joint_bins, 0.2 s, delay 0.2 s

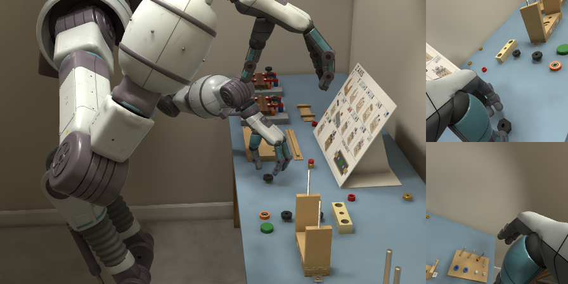R joints 32 70 34 117 69 -112 24, 470 -601 1352, 1 1 -100, 96 -26 1, 119, tips 21 -14 152, 30 130 154, 6 130 155. L joints 33 28 -47 125 17 -81 28, 503 -12 858, -1 1 -100, -87 50 2, 39, tips 22 -28 153, 34 -88 154, 9 -88 154. Torso joints 531. Base. Camera 331 -1613 1696, 0 91 -42, 100 -2 -3

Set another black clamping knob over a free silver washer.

128 128 128 128 128 128 128 255 128 128 128 128 128 128 128 128 128 127 128 127 126 127 131 128 83 128 128 128 128 128 128 128 128 128 128 128 128 128
